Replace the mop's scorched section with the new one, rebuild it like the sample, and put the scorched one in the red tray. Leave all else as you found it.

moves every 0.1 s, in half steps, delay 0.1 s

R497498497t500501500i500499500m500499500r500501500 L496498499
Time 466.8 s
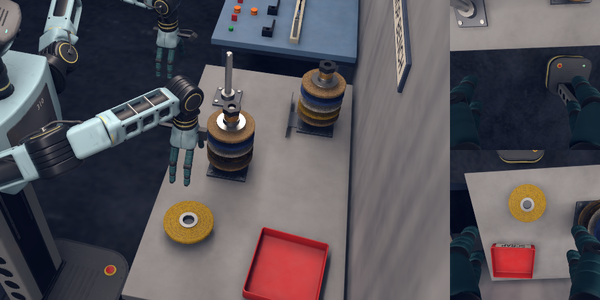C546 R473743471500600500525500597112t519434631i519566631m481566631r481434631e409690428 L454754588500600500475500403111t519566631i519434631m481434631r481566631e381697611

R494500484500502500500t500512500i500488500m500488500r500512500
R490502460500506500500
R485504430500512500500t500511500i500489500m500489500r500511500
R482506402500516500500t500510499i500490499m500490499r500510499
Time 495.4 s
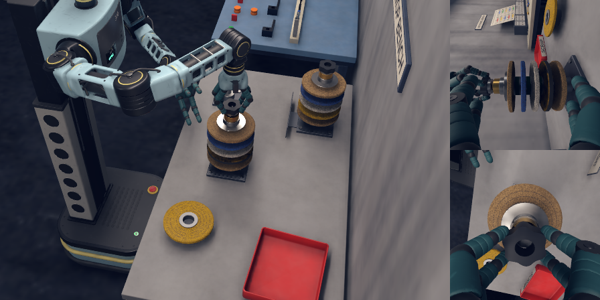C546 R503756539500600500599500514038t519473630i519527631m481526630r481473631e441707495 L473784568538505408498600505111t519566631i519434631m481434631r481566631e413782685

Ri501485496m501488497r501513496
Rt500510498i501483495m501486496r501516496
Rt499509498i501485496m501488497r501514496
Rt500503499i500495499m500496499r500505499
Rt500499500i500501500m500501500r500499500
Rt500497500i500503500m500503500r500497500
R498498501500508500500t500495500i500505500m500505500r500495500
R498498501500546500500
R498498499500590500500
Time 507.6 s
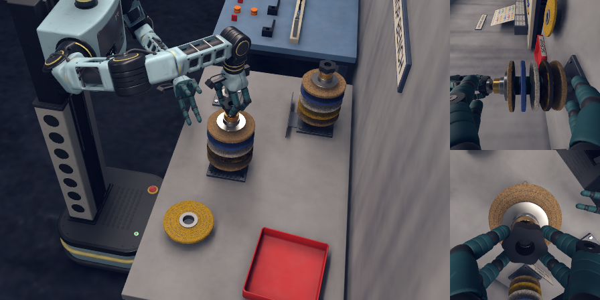C546 R503755539500600500436500577037t520474630i519527631m481525631r481475631e438696498 L473784568538505408498600505111t519566631i519434631m481434631r481566631e413782685

R498496499500368500500
R499496498500368500500
R499496498500368500500
R499496498500368500500
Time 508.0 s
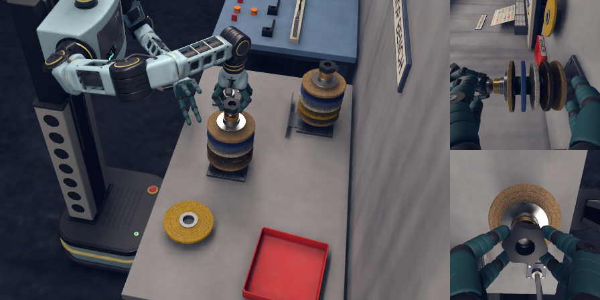C546 R503755539500600500400500506037t520474630i519527631m481525631r481475631e439699497 L473784568538505408498600505111t519566631i519434631m481434631r481566631e412782685

R499496498500368500500e502508499
R499494498501366498500
R501494498501366498500
R501494498501366498500
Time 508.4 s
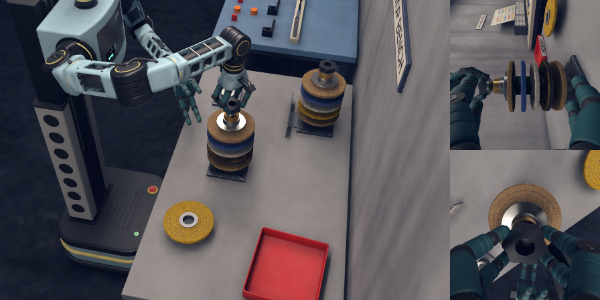C546 R503755539500600500427500432037t520474630i519527631m481525631r481475631e439701496 L473784568538505408498600505111t519566631i519434631m481434631r481566631e413782685

R501494498500368500500
R500494500500368500500
R500494500501368498500
R500494500501368498500e502506501
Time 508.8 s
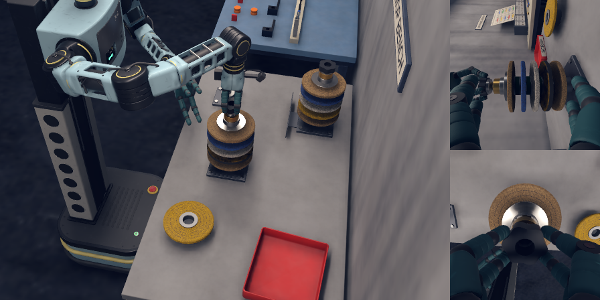C546 R503754539499600500500500400037t520474630i519527631m481525631r481475631e440704495 L473784568538505408498600505111t519566631i519434631m481434631r481566631e413781685

R500498500500368500500
R498496501500366500500
R498496501500374500500
R498498501500412500500
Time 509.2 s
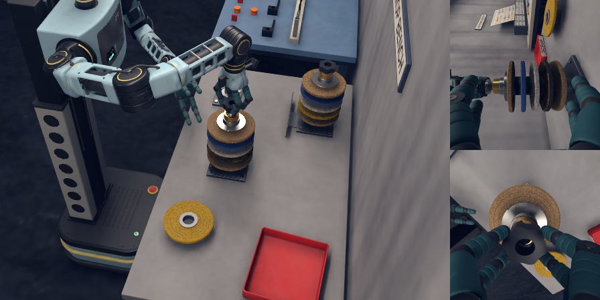C546 R503754539500600500572500431037t520474630i519527631m481525631r481475631e440705495 L473784568538505408498600505111t519566631i519434631m481434631r481566631e412782685

R498498499500456500500
hold
hold
hold
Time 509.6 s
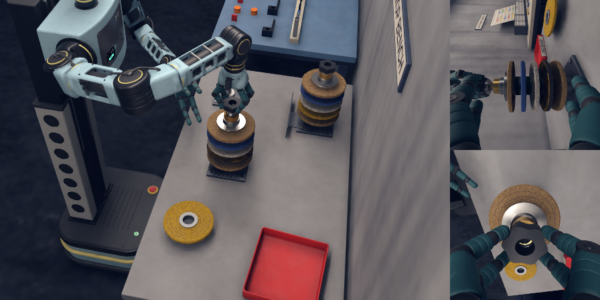C546 R503754539500600500593500464037t520474630i519527631m481525631r481475631e441706495 L473784568538505408498600505111t519566631i519434631m481434631r481566631e412782685

R497480495t499527490i501456476m501458477r501541477
R495466486500502500500
R493466463500512500500
R492482436500524500500
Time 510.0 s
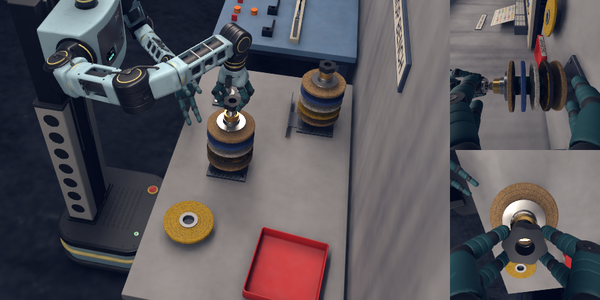C546 R503750537500600500593500463037t520474630i519527631m481525631r481475631e440705495 L473784568538505408498600505111t519566631i519434631m481434631r481566631e412782685

R490494404500536500500i501456476m501458477r501541477e465498458
R489502383500542500500i501456476m501458477r501541477e459500452
R489508377500544500500i501456476m501458477r501541477
R488518381500544500500i501456476m501458476r501541477
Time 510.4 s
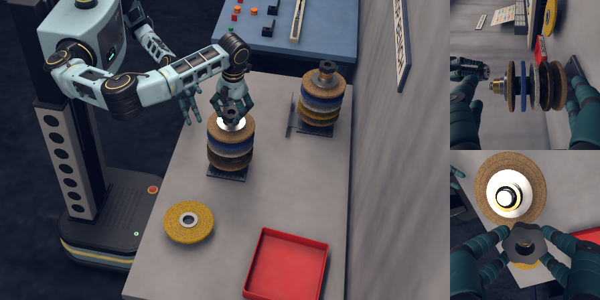C546 R502749520500600501583501444037t520474630i519527631m481525631r481475631e434705488 L473784568538505408498600505111t519566631i519434631m481434631r481566631e413782685

R488534396498544499500i501456476m501458476r501541477
R490552413498546499500i501456476m501458476r501541477
R492570436498546499500i501456476m501458476r501541477
R495584457498546499500i502456476m502458476r502541477
